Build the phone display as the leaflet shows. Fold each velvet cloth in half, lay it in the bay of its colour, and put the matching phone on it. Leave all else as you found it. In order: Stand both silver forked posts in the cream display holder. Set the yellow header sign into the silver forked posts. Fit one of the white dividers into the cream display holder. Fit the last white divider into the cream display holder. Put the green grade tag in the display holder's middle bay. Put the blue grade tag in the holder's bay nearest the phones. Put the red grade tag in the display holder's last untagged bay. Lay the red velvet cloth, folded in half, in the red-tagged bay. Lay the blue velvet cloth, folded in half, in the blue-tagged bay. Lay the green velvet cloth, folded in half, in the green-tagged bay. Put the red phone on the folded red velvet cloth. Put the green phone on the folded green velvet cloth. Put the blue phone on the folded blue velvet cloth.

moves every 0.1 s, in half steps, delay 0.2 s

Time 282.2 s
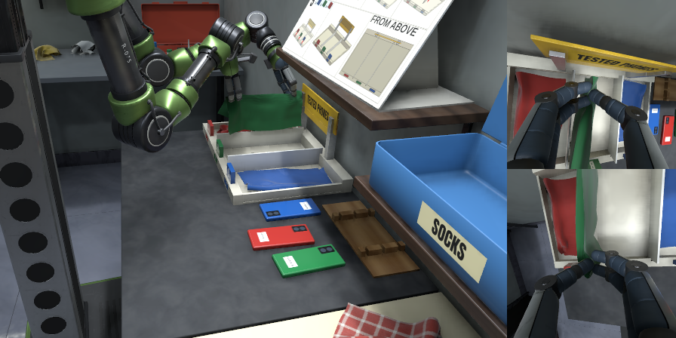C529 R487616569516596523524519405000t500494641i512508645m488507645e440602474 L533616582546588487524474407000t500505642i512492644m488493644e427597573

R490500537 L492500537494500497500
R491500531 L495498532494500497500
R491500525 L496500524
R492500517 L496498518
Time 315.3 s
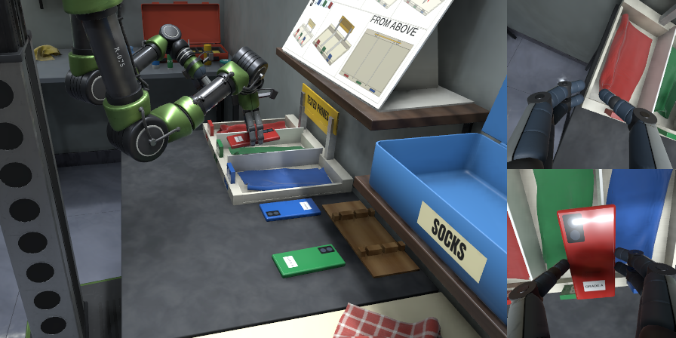C529 R502636545515599503523499403064t500460645i512541646m488541646e440604466 L467633613548587512551483416020t500520645i512482646m488482646e386605550

R500498600502500502500
R500498600502500504500
R502498601
R502498601499500506500
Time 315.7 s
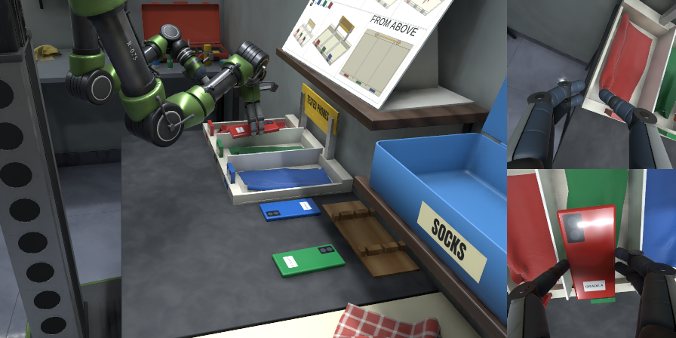C529 R503637562513599502523499403064t500460645i512541646m488541646e447600478 L467633613548587512551483416020t500520645i512482646m488482646e386605550

R502500601499500508500
R502504601497500510500
R502508599497500512500
R503516587497500510500
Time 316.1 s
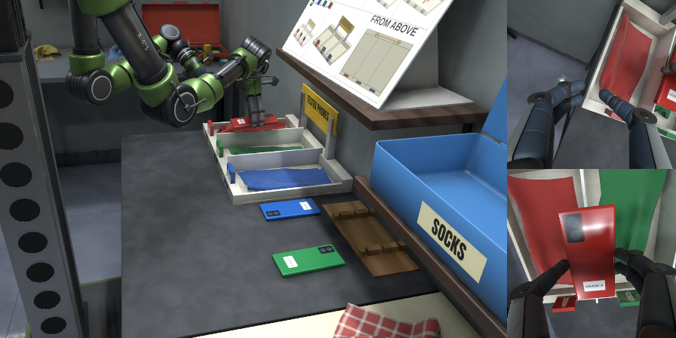C529 R504637579510600501523499403064t500460645i512541646m488541646e453594491 L467633613548587512551483416020t500520645i512482646m488482646e386605550

R503528573499500508500
R501540546
R500548524
R499548508
